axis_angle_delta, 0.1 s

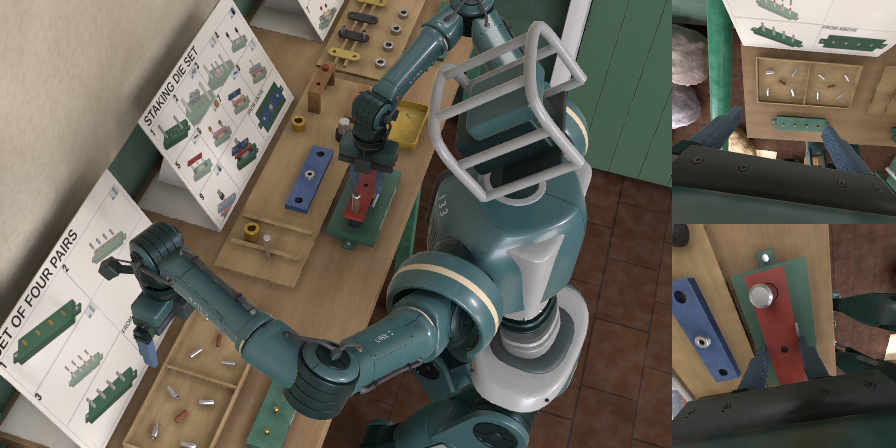R 356 -157 71, 0 0 -100, -99 -16 0, 40. L 411 436 282, 0 0 -100, 0 -100 0, 110. Base. Camera -191 1102 1608, 28 -57 -77, -89 -46 2

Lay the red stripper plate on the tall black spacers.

right position: 0.0 0.0 -0.1; gripper: 5.4
left position: 0.0 0.0 0.0
base: 0.0 0.0 0.0
